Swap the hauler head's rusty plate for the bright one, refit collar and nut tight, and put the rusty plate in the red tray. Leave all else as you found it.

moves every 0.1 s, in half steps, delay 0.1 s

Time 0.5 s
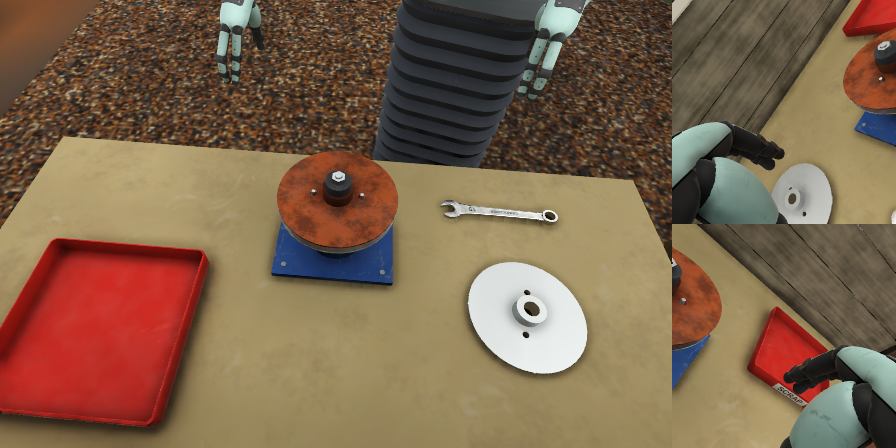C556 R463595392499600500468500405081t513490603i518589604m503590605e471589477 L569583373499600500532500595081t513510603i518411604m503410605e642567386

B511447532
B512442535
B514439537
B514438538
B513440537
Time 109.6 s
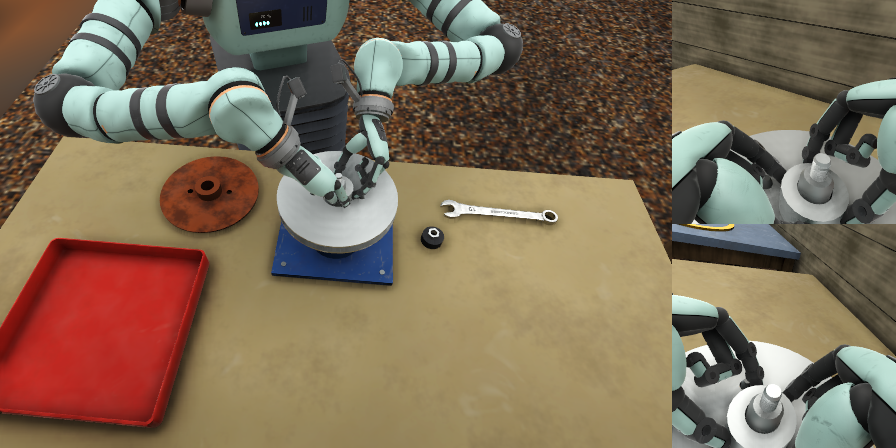C556 R502622347529589534565507424025t504514604i512566605m505538553e403598368 L507622352439565454435493576022t509484604i512436605m505462553e581607427

R496464501t502494499i501505500m500500501 L503464505t501506499i500495500m500500501e506474496
R490446497t504489500i500511500m500499505 L508446509t502512500i500489501m500501504e509462497
R482436492t506487501i500514500m500500505 L513436513501502498500t503505501i501495501m500500505e514458502
R458438488501502498500t506490501i500509500m500500505 L523440507501512490500t503506501i501493501m500500505e520454511
R431446486499506496500t504495501i500502500m500500505 L535450501501522479500t502508501i501491500m500500505
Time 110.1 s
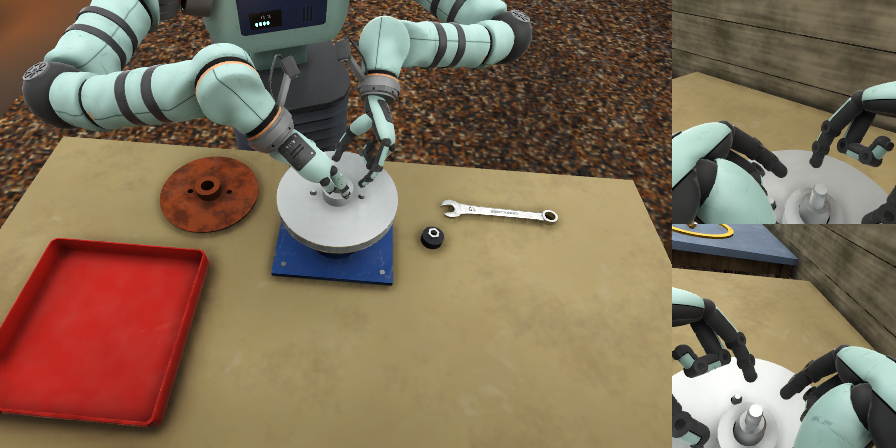C556 R499610346529589534565507424041t509504604i513578605m505537557e400590368 L509611354439566455437494577035t511492604i512427606m505462557e585597428

R411458481500508494500i500498500 L543462497502526475500t501508500i500492500m500501504
R401470480500508494500m500499503 L548472495502528475500i500497500m500501503
R399482481500508494500t501501500m500500502 L552484494502528475500m500501502
R397492481501508496500 L554494495504526476500i500502500
R397496479501508496500 L554498497504526474500
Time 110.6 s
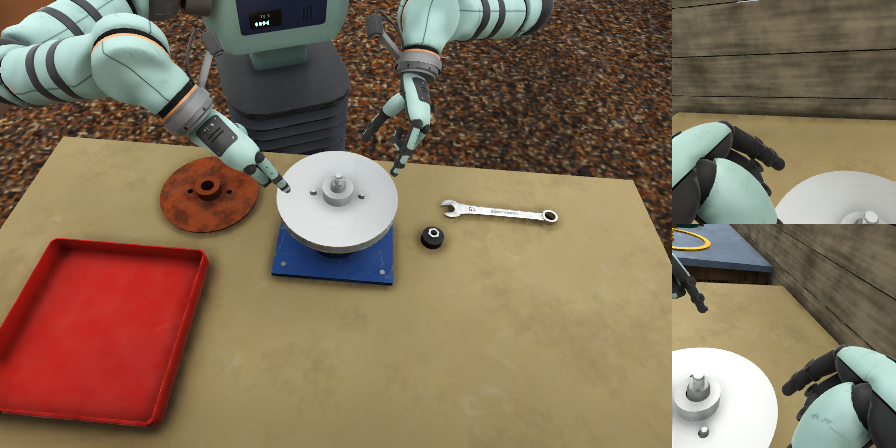C556 R476602340537588531559504420044t512500604i513578605m505536562e382588375 L521604353445578470455504589046t512500605i512420606m505463562e590589434

R397496479500506494500 L554498497502528473500
R397496481500506494500 L554500495502528475500
R399496481499508496500 L554502495502528475500
R413496484501508496500 L554506497502528473500
R433496486501508496500 L549512497502526473500
